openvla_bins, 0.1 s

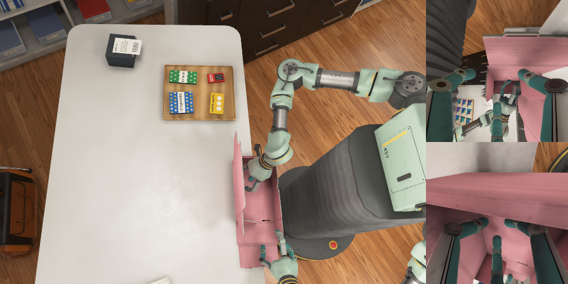R 132 154 1258, -37 53 76, 85 53 4, 34, tips 0 -26 147, 21 12 146, -22 13 147. L 229 366 1164, -8 -54 84, -88 43 19, 84, tips 0 50 147, 44 -25 147, -44 -25 147. Base. Camera 2100, 8 -36 -93

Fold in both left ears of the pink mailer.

128 128 128 128 128 128 96 128 128 128 129 129 128 128 128 128 128 121 131 128 128 128 152 128 128 128 128 128 128 128 128 128 128 128 128
